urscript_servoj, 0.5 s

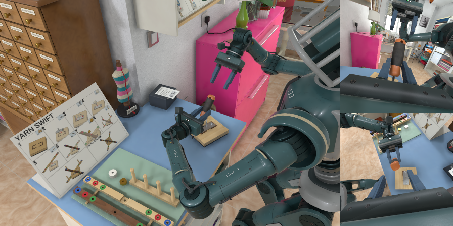R joints 68 22 -41 110 -94 93 -6, 416 11 284, 7 64 -76, 99 -11 0, 60. L joints 50 58 -64 100 -17 56 -97, 423 105 192, -7 -100 2, -100 7 1, 30. Torso joints 360. Base. Camera -50 834 909, 52 -57 -64, -77 -64 -6
servoj([1.1887, 0.3774, -0.7225, 1.9205, -1.6468, 1.6307, -0.1009]) # right
rq_move(117) # right
servoj([0.8698, 1.0127, -1.1198, 1.7449, -0.2886, 0.9804, -1.6904]) # left
rq_move(185) # left
set_torso([0.360])
set_base([0.000, 0.000, 0.0000])

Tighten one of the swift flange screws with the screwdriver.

servoj([1.1753, 0.3352, -0.7708, 1.9046, -1.6870, 1.6017, -0.1073]) # right
servoj([0.8678, 1.0014, -1.1200, 1.7403, -0.2911, 0.9941, -1.6990]) # left
rq_move(255) # left
